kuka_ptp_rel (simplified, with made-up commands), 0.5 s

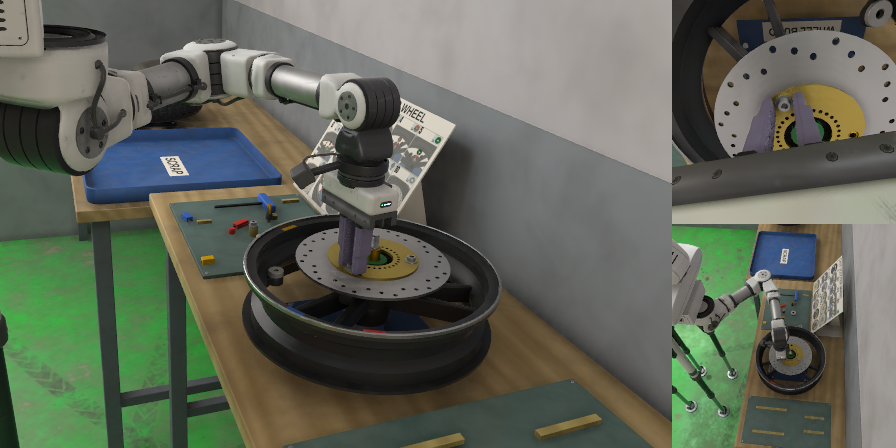R joints -52 92 84 128 85 93 92, 612 -77 135, 0 0 -100, -21 98 0, 21. Torso joints 647. Base. Camera 249 -801 541, 38 83 -40, 92 -38 8

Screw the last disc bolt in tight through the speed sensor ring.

PTP_REL {A1 -0.14, A2 1.69, A3 -3.08, A4 -0.55, A5 -3.20, A6 1.45, A7 -0.17}
